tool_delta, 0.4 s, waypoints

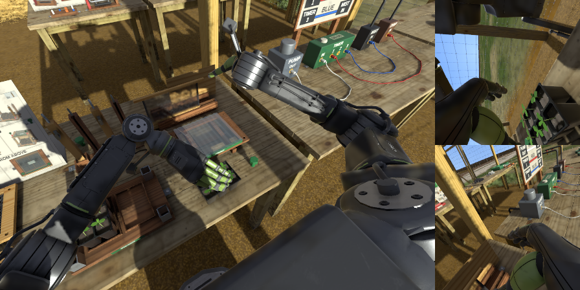R 22 338 595, -59 58 57, 69 0 72, 96, tips 15 -11 123, 21 104 125, 4 104 125, -13 105 122, -28 103 103. L -19 482 296, 61 71 35, -55 7 83, 96, tips 15 12 123, 21 -106 124, 4 -106 125, -13 -107 122, -28 -104 102. Base. Head -31 51. Camera 605, 0 77 63, 100 0 0

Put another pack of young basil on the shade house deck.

R500500500t500500500i500499501m500500500r500499500l500499500 L524509556500499499500 B500500500 E501500
